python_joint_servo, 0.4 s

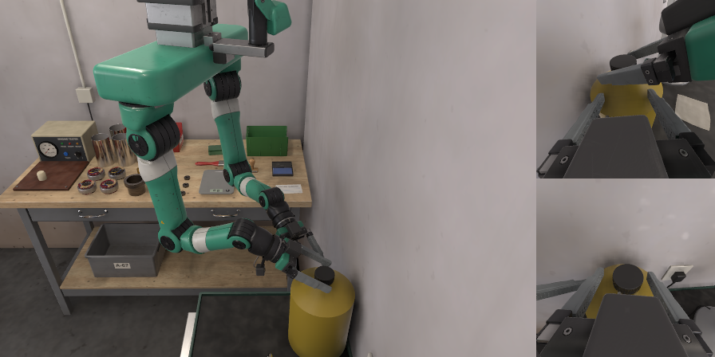R joints 8 -1 122 -161 61 161, 455 -193 261, 87 17 -47, 19 -98 0, 80. L joints -41 10 96 2 -40 -2, 408 -158 231, 68 -61 -41, -67 -74 0, 80. Torso joints 552. Base. Camera 533 -895 1002, -27 80 -54, 95 33 1
right.servo_j([0.139, -0.025, 2.123, -2.806, 1.060, 2.812])
right.gripper.move(0.080)
left.servo_j([-0.710, 0.175, 1.678, 0.033, -0.700, -0.033])
left.gripper.move(0.080)
torso.move(0.552)
base.move(0.000, 0.000, 0.000)

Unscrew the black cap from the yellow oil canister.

right.servo_j([0.151, -0.013, 2.108, -2.795, 1.061, 2.801])
right.gripper.move(0.040)
left.servo_j([-0.711, 0.177, 1.667, 0.029, -0.708, -0.032])
